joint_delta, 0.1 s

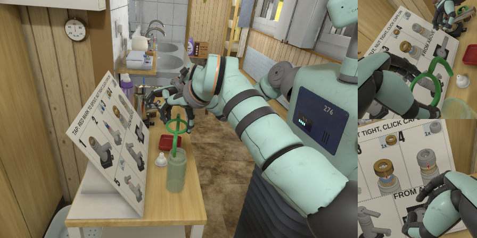R joints 33 33 4 120 68 -98 111, 556 -219 165, 36 74 -56, 84 -52 -14, 11, tips 14 23 91, 15 56 92, 5 36 62. L joints 88 45 -51 102 101 -83 56, 508 -10 226, -3 -14 -99, -70 71 -7, 54, tips 13 -5 105, 18 -72 105, 3 -72 106. Torso joints 229. Base. Camera 609 488 521, -18 -86 -48, -98 16 7

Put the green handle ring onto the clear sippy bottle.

R503509479518435491488501t500500501m500500499 L517487475489517463460485t500494500i500504500m500503500 B500500500
